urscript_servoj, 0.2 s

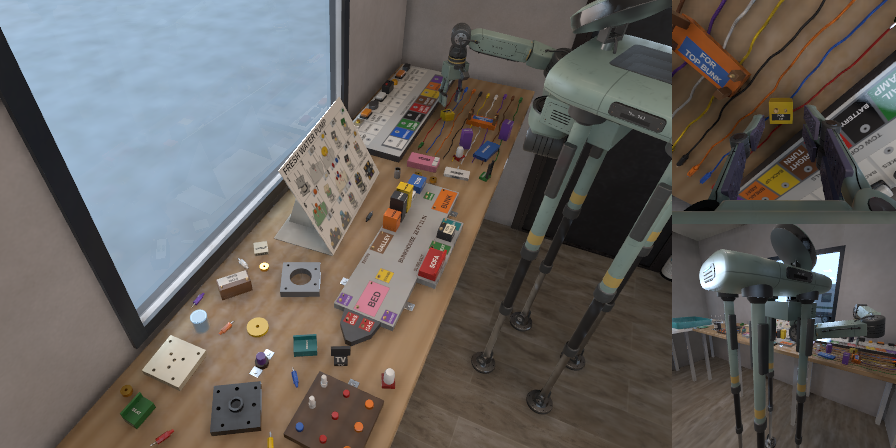R joints 72 101 -78 103 -76 99 -121, 681 -155 892, -1 0 -100, 43 90 0, 49. Torso joints 581. Base. Camera -239 1324 1814, 53 -50 -69, -69 -72 0
servoj([1.2556, 1.7597, -1.3602, 1.8051, -1.3285, 1.7295, -2.1061])
rq_move(150)
set_torso([0.581])
set_base([0.000, 0.000, 0.0000])

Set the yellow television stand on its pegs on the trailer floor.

servoj([1.2596, 1.7378, -1.3857, 1.8045, -1.3650, 1.7090, -2.1323])
set_base([0.000, 0.000, 0.0003])
